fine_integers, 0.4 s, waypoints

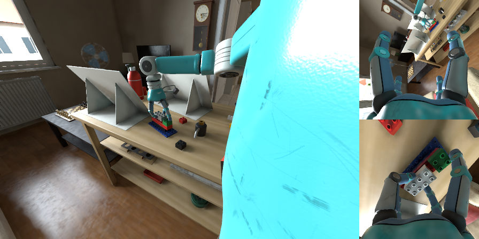R 457 -467 73, -10 -1 -99, 30 95 -4, 26, tips 0 -19 123, 76 0 122, 0 21 123, -75 0 122. L 421 310 407, 13 -96 -26, -96 -7 -26, 126, tips 0 73 123, 73 0 123, 0 -73 123, -73 0 123. Base. Head -60 30. Camera 122 -78 340, 44 -75 -50, -86 -51 0
45707,-46687,7303,-4568,-30037,316,2613,0,-1857,12299,7550,0,12152,0,2096,12301,-7538,0,12159,42115,31023,40662,13650,-15535,13277,12610,0,7272,12312,7280,0,12308,0,-7280,12308,-7280,0,12308,0,0,0,-10412,5280

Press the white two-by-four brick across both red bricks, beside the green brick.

44907,-46444,6700,-4572,-30039,325,1096,0,-671,11748,7602,0,12133,0,273,11387,-7595,0,12181,42073,31025,40674,13647,-15541,13286,12610,0,7274,12311,7282,0,12307,0,-7282,12307,-7281,0,12307,-4,-2,0,-10395,5276
